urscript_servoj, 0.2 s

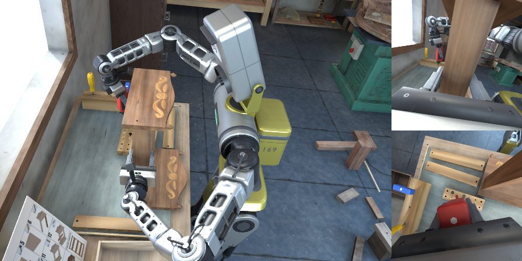R joints 106 42 -119 77 -74 97 2, 460 -319 232, -33 -19 -93, -48 88 0, 42. L joints 77 64 -104 117 9 38 58, 352 57 297, -2 -100 0, -100 2 0, 60. Torso joints 465. Base. Camera 282 883 1166, -9 -74 -67, -99 2 11
servoj([1.8451, 0.7243, -2.0752, 1.3485, -1.2829, 1.7004, 0.0322]) # right
rq_move(158) # right
servoj([1.3469, 1.1138, -1.8162, 2.0471, 0.1539, 0.6708, 1.0059]) # left
rq_move(116) # left
set_torso([0.465])
set_base([0.000, 0.000, 0.0000])

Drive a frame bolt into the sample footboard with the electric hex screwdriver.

servoj([1.8411, 0.7242, -2.0748, 1.3514, -1.2829, 1.6946, 0.0388]) # right
rq_move(181) # right
servoj([1.3497, 1.1102, -1.8187, 2.0409, 0.1503, 0.6807, 1.0111]) # left
rq_move(140) # left
set_base([0.000, 0.000, -0.0002])
